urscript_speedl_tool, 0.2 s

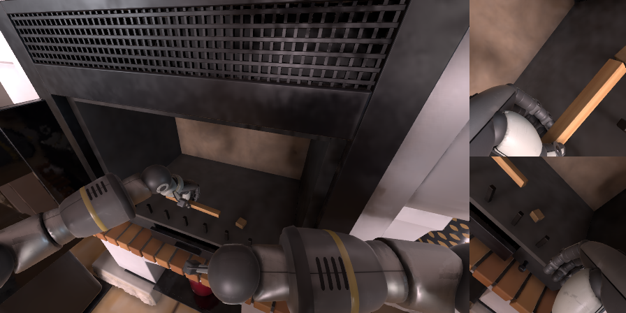R 13 471 199, -4 99 -13, 35 14 93, 58, tips 12 4 104, 18 75 105, 3 74 105, -11 74 103, -23 76 91. L -148 492 441, -6 100 3, -53 -1 -85, 12, tips 13 -27 104, 17 -52 105, 3 -50 105, -10 -48 102, -23 -48 92. Camera 1206, 0 56 83, 100 0 0

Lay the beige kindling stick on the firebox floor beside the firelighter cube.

speedl(in_tool([0.002, -0.002, 0.004, 0.00, 0.00, 0.00]), a=5) # right
rq_move(73) # right
set_thumb([0.000, 0.000, 0.000]) # right
set_index([0.000, 0.000, 0.000]) # right
set_middle([0.000, 0.000, 0.000]) # right
set_ring([0.000, 0.000, 0.000]) # right
set_little([0.000, 0.000, 0.000]) # right
speedl(in_tool([0.026, -0.152, 0.110, -0.01, 0.00, -0.03]), a=5) # left
rq_move(254) # left
set_thumb([0.000, 0.000, 0.000]) # left
set_index([0.000, 0.000, 0.000]) # left
set_middle([0.000, 0.000, 0.000]) # left
set_ring([0.000, 0.000, 0.000]) # left
set_little([0.000, 0.000, 0.000]) # left
